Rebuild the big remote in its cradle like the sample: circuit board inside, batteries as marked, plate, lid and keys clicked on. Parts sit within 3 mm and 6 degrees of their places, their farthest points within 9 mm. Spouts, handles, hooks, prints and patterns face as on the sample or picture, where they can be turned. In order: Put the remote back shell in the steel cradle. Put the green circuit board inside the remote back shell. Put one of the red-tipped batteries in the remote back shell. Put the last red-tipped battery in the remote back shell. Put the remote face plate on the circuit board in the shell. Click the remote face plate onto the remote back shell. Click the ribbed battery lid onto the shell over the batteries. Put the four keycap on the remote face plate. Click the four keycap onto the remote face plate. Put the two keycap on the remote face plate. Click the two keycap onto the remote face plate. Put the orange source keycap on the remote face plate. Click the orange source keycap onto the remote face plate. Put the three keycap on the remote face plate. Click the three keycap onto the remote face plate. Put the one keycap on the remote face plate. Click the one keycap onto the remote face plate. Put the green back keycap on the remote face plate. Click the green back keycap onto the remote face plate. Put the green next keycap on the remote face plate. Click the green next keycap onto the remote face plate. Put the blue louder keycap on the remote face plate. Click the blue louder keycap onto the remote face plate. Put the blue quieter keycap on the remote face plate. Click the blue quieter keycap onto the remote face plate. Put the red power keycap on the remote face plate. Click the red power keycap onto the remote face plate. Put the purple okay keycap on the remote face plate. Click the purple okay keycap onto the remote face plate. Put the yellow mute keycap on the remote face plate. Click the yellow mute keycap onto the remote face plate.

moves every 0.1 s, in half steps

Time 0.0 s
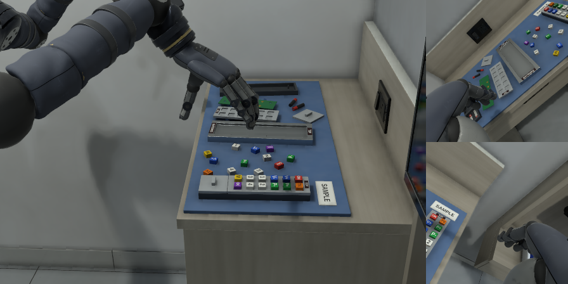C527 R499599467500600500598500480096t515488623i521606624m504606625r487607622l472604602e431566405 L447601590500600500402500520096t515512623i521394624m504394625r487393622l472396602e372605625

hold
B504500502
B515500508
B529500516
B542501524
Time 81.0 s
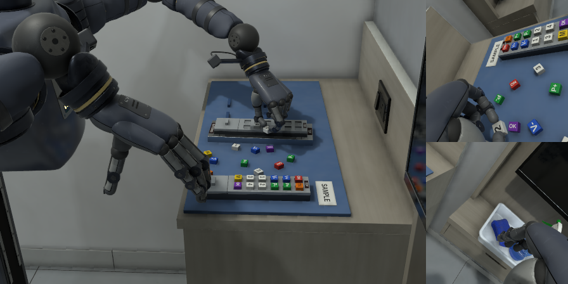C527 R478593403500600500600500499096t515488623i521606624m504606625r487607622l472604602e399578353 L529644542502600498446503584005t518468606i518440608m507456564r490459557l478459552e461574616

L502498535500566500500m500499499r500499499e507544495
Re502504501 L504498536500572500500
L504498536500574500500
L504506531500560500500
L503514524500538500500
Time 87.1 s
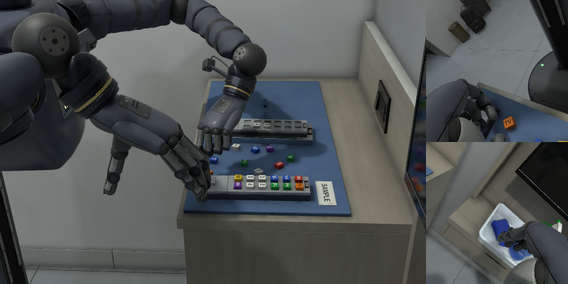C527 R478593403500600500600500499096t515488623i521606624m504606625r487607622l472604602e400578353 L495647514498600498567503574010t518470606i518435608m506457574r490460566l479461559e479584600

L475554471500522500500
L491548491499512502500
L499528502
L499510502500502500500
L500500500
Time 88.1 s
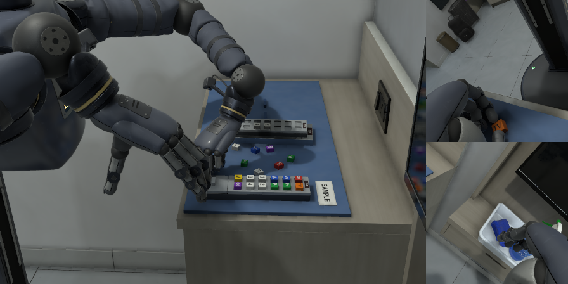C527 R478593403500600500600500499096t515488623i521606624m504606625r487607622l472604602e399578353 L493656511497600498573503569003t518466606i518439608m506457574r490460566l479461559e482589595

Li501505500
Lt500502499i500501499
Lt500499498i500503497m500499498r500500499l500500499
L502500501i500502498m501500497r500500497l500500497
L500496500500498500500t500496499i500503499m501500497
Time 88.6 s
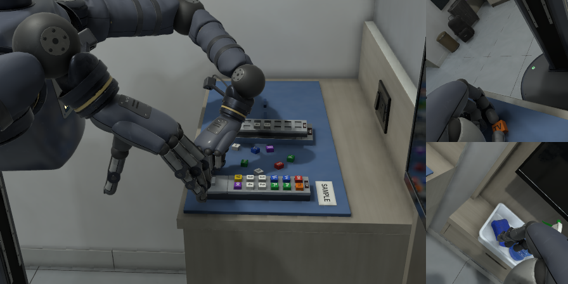C527 R478593403500600500600500499096t515488623i521606624m504606625r487607622l472604602e399578353 L493655511497600498572503569003t518467606i518441607m506457572r490460564l479461557e482589595

L500480500498490499500t500496499i501504499m500500497r500500497l500500497
L502462501498480499500t500495498i501505498m500500497r500500497e489472521
L513446509500460500500t500494497i501506497m500500497l501499498e477462535
L525442520500442500500t501494497m500500497r500500497l501499498
L543460534500432500500i501507497m500500497l500499498
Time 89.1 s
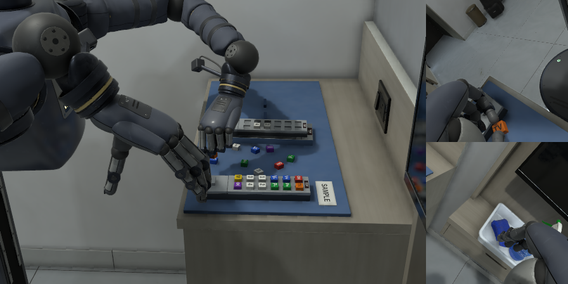C527 R478593403500600500600500499096t515488623i521606624m504606625r487607622l472604602e400578353 L497644514499600497544503590003t518467606i518441608m507457567r491460560l479460554e476583603

L558484544499430502500m500500497r500499497l500500498
L567496549500430500500
L567500549500430500500i501506497m500499498l500499498e458484536
L565500548500430500500m500499498r499499499e464480529
L565498548500430500500e469482524
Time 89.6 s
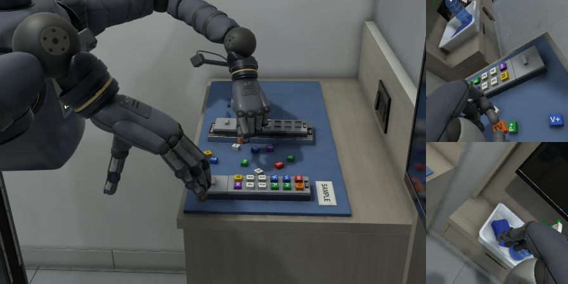C527 R478593403500600500600500499096t515488623i521606624m504606625r487607622l472604602e399578353 L515643527500600496479504598003t518467606i518441608m507456564r490459557l478459551e465579613

L564500550501428498500
L565500548501428498500m500499499r500499499
L565500548500430500500
L565500548500430500500
L565500548500428500500
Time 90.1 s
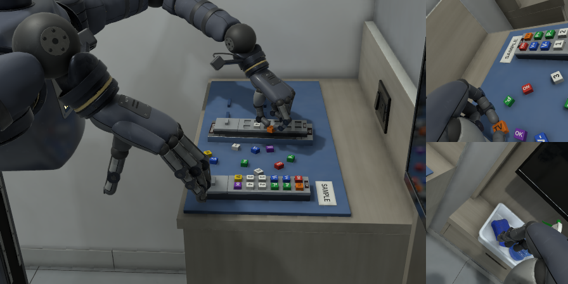C527 R478593403500600500600500499096t515488623i521606624m504606625r487607622l472604602e399578353 L532643540502600497423503564004t518467606i518441608m507455562r490458556l478459551e461576616

L565500548501428498500
L564502546503430499500e521500486
L559506543502436501500e528500481
L545514531500454500500
L526522519501474498500
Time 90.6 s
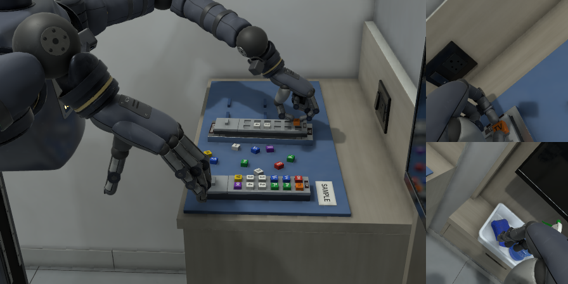C527 R478593403500600500600500499096t515488623i521606624m504606625r487607622l472604602e400578353 L547645551503600499401503516004t518467606i518441608m507455562r490458556l478459551e466577612

L511516508
L504504502
L500500500500500500500
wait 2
L497504501
L497508501
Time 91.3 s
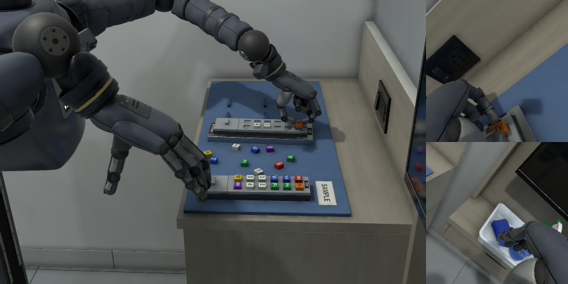C527 R478593403500600500600500499096t515488623i521606624m504606625r487607622l472604602e400578353 L548647552504600499401504513004t518467606i518441608m507455562r490458556l478459551e467578612

L497512501
L500512500
hold
L500504500
hold
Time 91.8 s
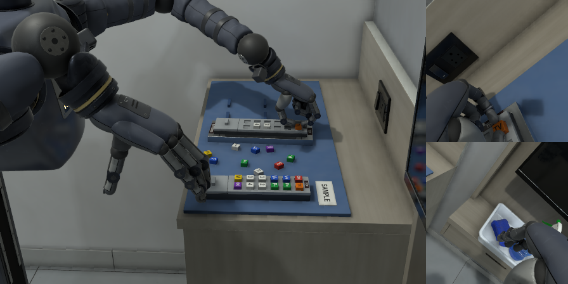C527 R478593403500600500600500499096t515488623i521606624m504606625r487607622l472604602e400578353 L548648552504600499401504513004t518467606i518441608m507455562r490458556l478459551e467579612

hold
L500502500t500496498i501505497
Lt500499499i500502499
L500500500t500501500i500499500
Lt500503501i500498500
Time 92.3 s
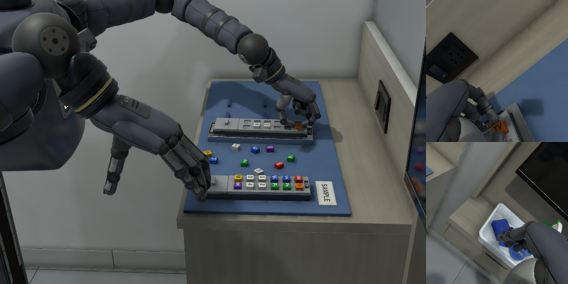C527 R478593403500600500600500499096t515488623i521606624m504606625r487607622l472604602e400578353 L548648552504600499401504513005t518467606i518440608m507455562r490458556l478459551e467579611

L500494500t500504500i500497500
L500488500t500502500i500496500m500501502r500501502l500501501
Lm500502507r500501504l500501503
L500496500i500499500m500502507l500501503
Lm500501507r500501506l501501505
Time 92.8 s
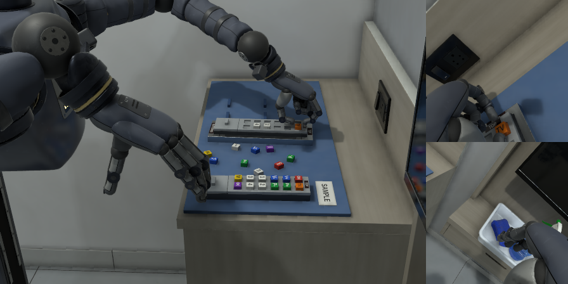C527 R478593403500600500600500499096t515488623i521606624m504606625r487607622l472604602e400578353 L548647552504600499401504513008t518470606i518436608m507457569r490459560l478460554e467579612

Lm500500505
Lt499496501i500504500m500499504r500501505l501501505
Li500505500r500500503
L502500501t500496500i501505500l500500502
Li500505500
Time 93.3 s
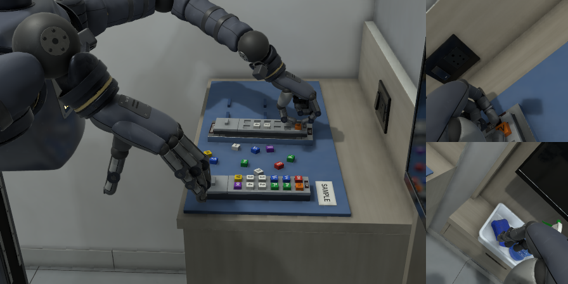C527 R478593403500600500600500499096t515488623i521606624m504606625r487607622l472604602e400578353 L548647552504600499401504513002t517466607i519442608m507456574r490460566l479461560e467579612

Lt500498500i500505500
L500502500t500498500i500505500
L500506500t500498500i501505499
L500512500500498500500t500497500
L500520500500496500500t500497500
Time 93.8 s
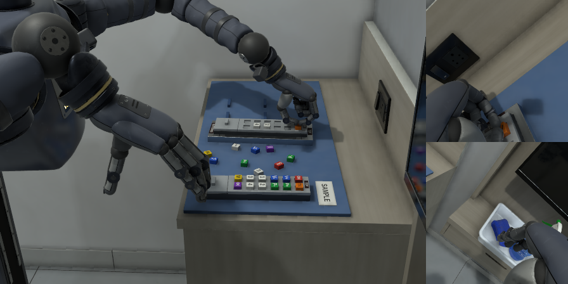C527 R478593403500600500600500499096t515488623i521606624m504606625r487607622l472604602e400578353 L548648552504600499401504512000t517462606i519449607m507456574r490460566l479461560e467579611

L497530501502496501500t500497500
L496538503501496503500t500498501
L495546504
L495550504501498503500t501498502
L495552504
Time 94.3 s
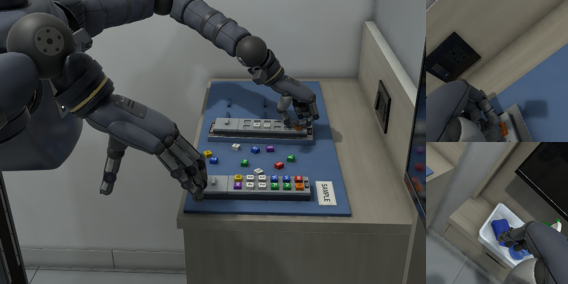C527 R477593403500600500600500500096t515488623i521606624m504606625r487607622l472604602e399578353 L548649552507600499401507510000t517459604i520448605m507456574r490460566l479461560e467581611

L495546504t501499503
L498524504501502507500t501504503i499497503e504496497
L500502504501506507500t501502502i499500502r500500499l500500499
L500498504t501499500i500502500m500500497r500500497l500500497
L499498502t501496499i501503499l501500497
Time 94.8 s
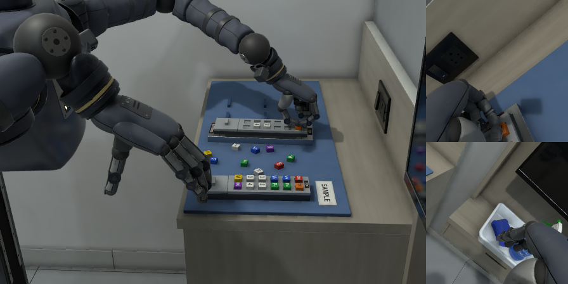C527 R478593403500600500600500499096t515488623i521606624m504606625r487607622l472604602e400578353 L548648552503600499401503513000t518460605i519448606m507456572r490460564l478461558e467579611

Li501504499m500500497r500500497
Lm500500497r500500497l501499498
L498498499l500500498
L492486489500494500500t501500499i500499499m500500499r500500499l500500499
L481474472500488500500t500506502i499492501m500501503r500500502l500500502
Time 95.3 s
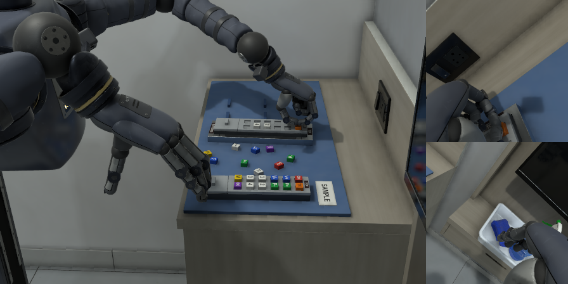C527 R478593403500600500600500499096t515488623i521606624m504606625r487607622l472604602e400578353 L547646550503600499400503509000t518460605i520448606m507456569r490460561l479461555e467579611

L462478444500478500500t500511502i499487501m499501505r500501503l500500503
L445492421502466501500t500510503i498489502r500500502l500500503
L438500408502460501500r500500502e558504447
L439500406500460500500t500502499i499498500r500500502l500500502e564504435
L438500408500460500500e567510420
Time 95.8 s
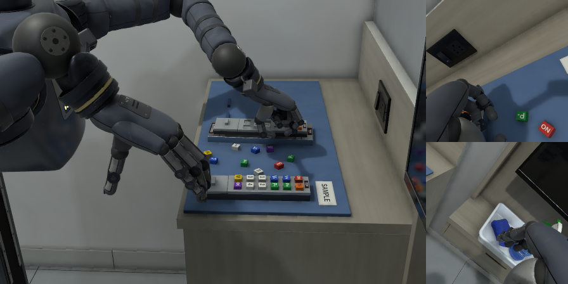C527 R478593403500600500600500499096t515488623i521606624m504606625r487607622l472604602e400579353 L532644529504600500403504477010t518471607i518435608m506457574r490460565l479461559e479579600

L437504410500460500500
L442522417502462501500
L453542432502464501500
L473552461500474500500
L490550488499484502500e508530468
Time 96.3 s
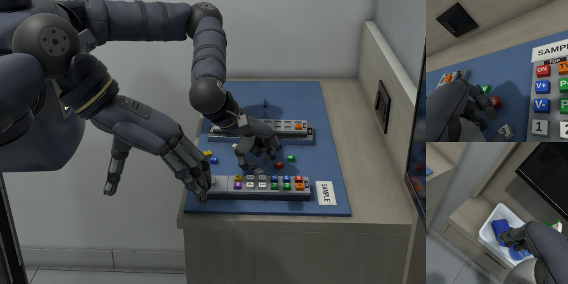C527 R478593403500600500600500499096t515488623i521606624m504606625r487607622l472604602e400579353 L520653512504600502414504449010t518471606i518435608m506457574r490460566l479461560e492589578

L499532502
hold
hold
hold
hold
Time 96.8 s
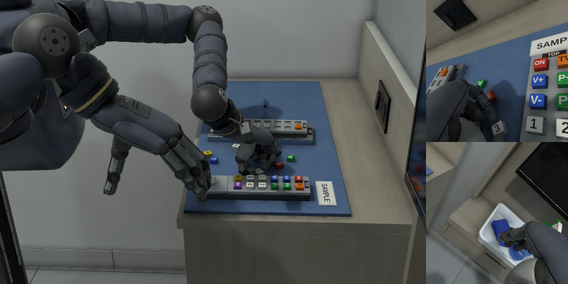C527 R478593403500600500600500499096t515488623i521606624m504606625r487607622l472604602e399578353 L520656512503600502415503448010t518471606i518435608m506457574r490460566l479461560e492591576

L500500500500498500500t500496500i500504500
Lt499495500i500505500
L501500498500498500500t500496500i501505500
Lt500498500i501505500
Lt500499500i500505500
